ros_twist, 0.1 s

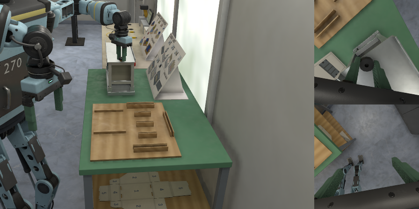R 425 -323 328, 0 0 -100, 0 -100 0, 110. L 280 524 212, 0 0 -100, -91 41 0, 28. Base. Camera 930 -980 772, -25 86 -45, 95 31 5

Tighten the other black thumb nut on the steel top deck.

right_twist: {linear: {x: 0.000, y: 0.000, z: 0.000}, angular: {x: 0.00, y: 0.00, z: 0.00}}
right_gripper: {position: 0.110}
left_twist: {linear: {x: -0.001, y: 0.001, z: 0.000}, angular: {x: -0.06, y: -0.05, z: -2.25}}
left_gripper: {position: 0.022}
cmd_vel: {linear: {x: 0.000, y: 0.000}, angular: {z: 0.00}}
